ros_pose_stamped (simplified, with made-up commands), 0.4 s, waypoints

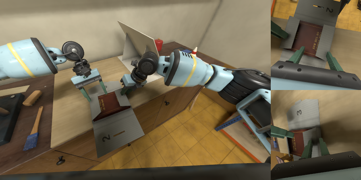R 521 39 52, 6 49 -87, 46 -78 -41, 24. L 496 177 65, -33 -26 -91, -43 90 -10, 74. Base. Head -2 48. Camera 206 -3 418, 67 -2 -74, -4 -100 0
right_pose: {position: {x: 0.5206, y: 0.0395, z: 0.0524}, orientation: {x: -0.940, y: -0.223, z: -0.090, w: 0.242}}
right_gripper: {position: 0.0243}
left_pose: {position: {x: 0.4965, y: 0.1768, z: 0.0648}, orientation: {x: 0.206, y: -0.955, z: 0.095, w: 0.193}}
left_gripper: {position: 0.0738}
base: {forward: 0.0000, left: 0.0000, turn_left: 0.000}
head: {pan: -0.036, tilt: 0.836}

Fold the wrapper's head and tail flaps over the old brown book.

right_pose: {position: {x: 0.5207, y: 0.0391, z: 0.0512}, orientation: {x: -0.940, y: -0.224, z: -0.090, w: 0.240}}
right_gripper: {position: 0.0242}
left_pose: {position: {x: 0.5144, y: 0.1500, z: 0.0623}, orientation: {x: 0.198, y: -0.958, z: 0.069, w: 0.198}}
left_gripper: {position: 0.0998}
base: {forward: 0.0002, left: 0.0002, turn_left: 0.000}
head: {pan: -0.037, tilt: 0.836}
